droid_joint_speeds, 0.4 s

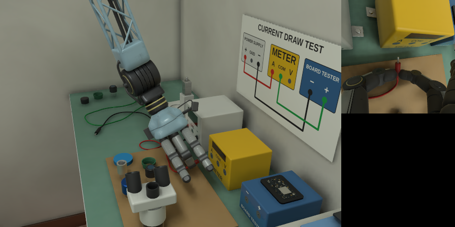R joints 6 55 -12 109 95 -22 14, 669 -318 788, 11 -56 -82, -58 -71 41, 2, tips 0 -15 158, 30 119 161, 0 11 161, -30 128 154. Torso joints 549. Camera 102 -793 1321, 64 62 -45, 69 -72 -1

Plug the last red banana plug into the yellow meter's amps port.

[0.20, -0.03, 0.22, -0.11, 0.44, -0.15, -0.63, 1.00, 0.000, 0.000, 0.000, 0.000, 0.000, 0.000, 0.000, 0.000, 0.000, 0.000, 0.000, 0.000, 0.000]
